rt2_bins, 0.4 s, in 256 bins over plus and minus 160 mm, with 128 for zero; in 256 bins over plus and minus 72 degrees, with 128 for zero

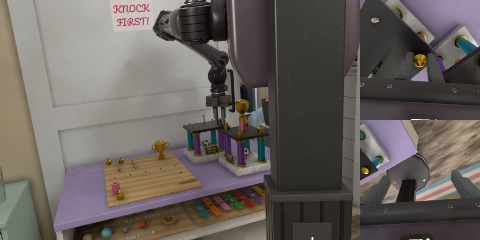R 407 -178 335, 0 0 -100, 0 -100 0, 110. L 536 179 169, 0 0 -100, -46 -89 0, 23. Base. Camera -740 181 459, 97 14 -21, 12 -99 -9

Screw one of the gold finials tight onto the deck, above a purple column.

0 128 128 128 128 128 128 0 128 128 128 128 128 60 166 128 128 128
